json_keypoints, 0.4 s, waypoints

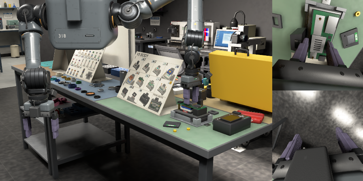R 511 -10 957, 0 0 -100, 0 -100 0, 94. L 86 535 973, 0 1 -100, 72 -69 0, 48. Base. Camera 1501 492 1393, -96 -15 -26, -15 99 -2
{"right": {"points": [510.9, -10.3, 1076.8, 511.0, 46.7, 956.8, 510.9, -67.3, 956.8]}, "left": {"points": [85.6, 534.4, 1093.2, 110.0, 511.7, 973.0, 61.0, 558.6, 973.4]}, "base": [0.0, 0.0, 0.000]}

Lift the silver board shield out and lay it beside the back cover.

{"left": {"points": [85.4, 534.3, 1087.9, 95.5, 525.6, 967.8, 75.4, 544.8, 967.9]}, "base": [-0.1, 0.0, 0.000]}
